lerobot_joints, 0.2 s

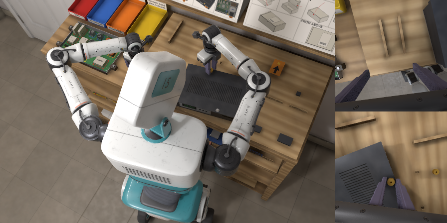R joints 92 13 -95 65 -87 87 -6, 561 -75 88, 0 0 -100, 84 -54 1, 27. L joints 108 48 -111 107 -81 80 41, 444 224 106, 0 0 -100, -26 -97 0, 128. Torso joints 378. Base. Camera -311 -257 1448, 40 21 -89, 28 -95 -10
{"right_j1.pos": 91.9, "right_j2.pos": 13.5, "right_j3.pos": -94.5, "right_j4.pos": 64.6, "right_j5.pos": -86.9, "right_j6.pos": 87.2, "right_j7.pos": -6.2, "right_grip.pos": 21, "left_j1.pos": 108.2, "left_j2.pos": 47.9, "left_j3.pos": -110.8, "left_j4.pos": 107.4, "left_j5.pos": -80.7, "left_j6.pos": 79.7, "left_j7.pos": 41.2, "left_grip.pos": 100, "t1.pos": 377.7, "forward.pos": 0.0, "left.pos": 0.0, "turn_left.pos": 0.0}

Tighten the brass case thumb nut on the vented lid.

{"right_j1.pos": 91.4, "right_j2.pos": 13.3, "right_j3.pos": -93.9, "right_j4.pos": 64.0, "right_j5.pos": -87.1, "right_j6.pos": 87.6, "right_j7.pos": -33.6, "right_grip.pos": 21, "left_j1.pos": 108.2, "left_j2.pos": 47.9, "left_j3.pos": -110.8, "left_j4.pos": 107.4, "left_j5.pos": -80.7, "left_j6.pos": 79.7, "left_j7.pos": 41.2, "left_grip.pos": 100, "t1.pos": 377.8, "forward.pos": 0.1, "left.pos": 0.1, "turn_left.pos": 0.0}
